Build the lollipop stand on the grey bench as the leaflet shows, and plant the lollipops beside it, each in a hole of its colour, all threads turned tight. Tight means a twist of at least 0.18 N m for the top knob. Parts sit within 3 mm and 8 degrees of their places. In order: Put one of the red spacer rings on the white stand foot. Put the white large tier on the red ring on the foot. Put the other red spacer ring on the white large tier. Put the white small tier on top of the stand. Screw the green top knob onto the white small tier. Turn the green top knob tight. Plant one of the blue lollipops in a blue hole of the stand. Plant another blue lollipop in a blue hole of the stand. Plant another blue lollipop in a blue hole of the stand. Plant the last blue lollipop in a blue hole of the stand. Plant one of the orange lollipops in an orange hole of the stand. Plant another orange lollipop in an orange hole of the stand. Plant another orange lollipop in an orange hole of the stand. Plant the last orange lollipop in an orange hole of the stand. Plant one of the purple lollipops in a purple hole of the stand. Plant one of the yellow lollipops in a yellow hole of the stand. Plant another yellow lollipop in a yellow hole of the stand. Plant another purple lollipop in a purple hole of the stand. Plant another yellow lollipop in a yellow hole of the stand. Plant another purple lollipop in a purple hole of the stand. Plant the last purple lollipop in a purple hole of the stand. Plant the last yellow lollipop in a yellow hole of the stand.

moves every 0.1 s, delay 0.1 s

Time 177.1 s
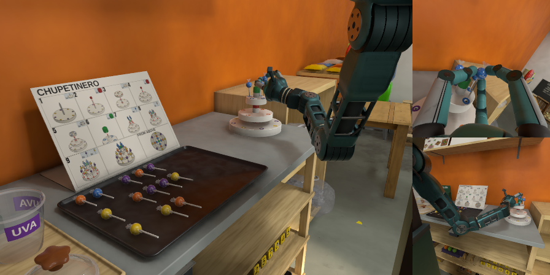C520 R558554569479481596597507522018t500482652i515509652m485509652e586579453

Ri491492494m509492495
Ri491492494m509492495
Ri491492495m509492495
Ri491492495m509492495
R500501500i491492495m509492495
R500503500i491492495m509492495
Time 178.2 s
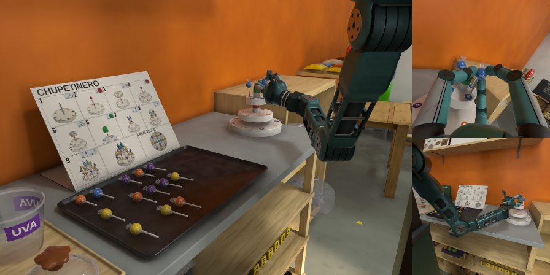C520 R557557569479481596597507522018t500482652i515509652m485509652e586580452

R500505500i491492495m508492495
R500506500i491492495m508492495
R500506500i491492495m508492495
R500505500i491492495m508492495
Rt500511495i491491495m508492495
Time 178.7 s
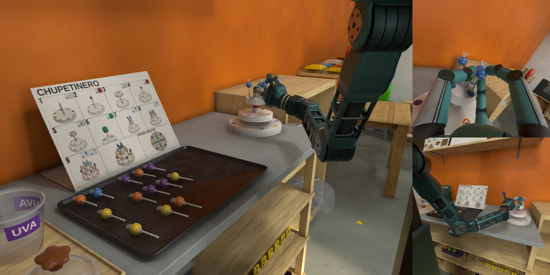C520 R557560569479481596597507522018t500482652i515509652m485509652e586580452

Ri491491495m508492495
Ri491491495m508492495
Ri491491495m508492495
Rt500506498i495495498m505495498
Rt500501500i499500500m501500500
Rt500499500i501500500m499500500
Rt500499499i501501499m499501499
Rt500498499i502501499m498501499
Rt500498500i502501500m498501500
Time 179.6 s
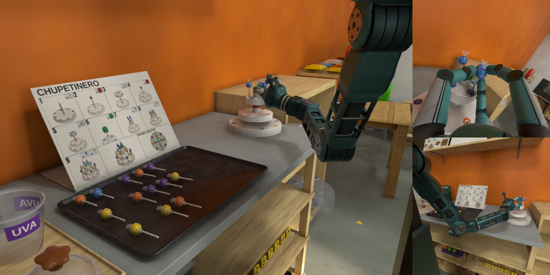C520 R557561569479481596597507522022t500480653i517510652m484509652e586580452

Rt500497500i503502500m497502500
Rt500498500i502501500m498501500
R500501498499500500500
R501503493497500500500
R504504490496495501500t500497500i503502500m497502500
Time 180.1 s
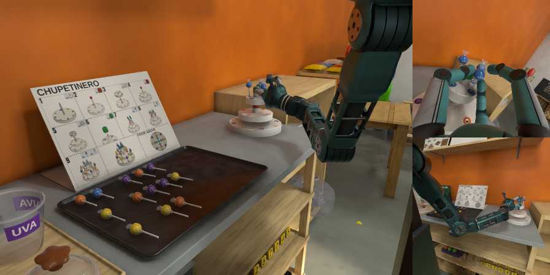C520 R557561568479482596597507522028t500477652i519511652m481511652e586580451

R507504490497486504500
R509502496496477508500
R510499505492472510500
R509495510486470510500
R508492509479471508500
